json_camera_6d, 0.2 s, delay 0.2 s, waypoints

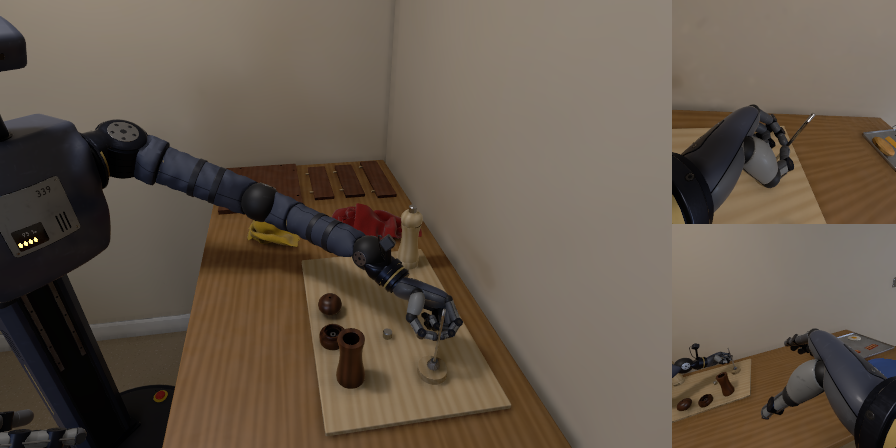R -277 195 387, 58 16 80, 81 -8 -58, 96, tips 15 -12 123, 21 106 124, 4 106 125, -13 107 122, -28 104 102. L 191 217 749, 9 88 -47, -99 6 -8, 0, tips 18 -36 106, 20 -51 108, 6 -43 71, -9 -40 63, -21 -39 57. Base. Camera 1537, -1 -85 -52
{"right": {"position": [-0.277, 0.195, 0.387], "rotation": [0.033, -0.984, 0.175, 0.811, -0.076, -0.580], "gripper": 0.096, "thumb": [0.015, -0.012, 0.123], "index": [0.021, 0.106, 0.124], "middle": [0.004, 0.106, 0.125], "ring": [-0.013, 0.107, 0.122], "little": [-0.028, 0.104, 0.102]}, "left": {"position": [0.191, 0.217, 0.749], "rotation": [0.043, -0.479, -0.877, -0.995, 0.062, -0.083], "gripper": 0.000, "thumb": [0.018, -0.036, 0.106], "index": [0.020, -0.051, 0.108], "middle": [0.006, -0.043, 0.071], "ring": [-0.009, -0.040, 0.063], "little": [-0.021, -0.039, 0.057]}, "base": [0.000, 0.000, 0.000]}

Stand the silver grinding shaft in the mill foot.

{"right": {"position": [-0.277, 0.195, 0.387], "rotation": [0.032, -0.984, 0.175, 0.811, -0.076, -0.580], "gripper": 0.096, "thumb": [0.015, -0.012, 0.123], "index": [0.021, 0.106, 0.124], "middle": [0.004, 0.106, 0.125], "ring": [-0.013, 0.107, 0.122], "little": [-0.028, 0.104, 0.102]}, "left": {"position": [0.192, 0.194, 0.735], "rotation": [0.044, -0.481, -0.876, -0.995, 0.057, -0.081], "gripper": 0.000, "thumb": [0.018, -0.041, 0.104], "index": [0.020, -0.047, 0.106], "middle": [0.007, -0.044, 0.065], "ring": [-0.010, -0.040, 0.059], "little": [-0.021, -0.039, 0.054]}, "base": [0.000, 0.000, 0.000]}
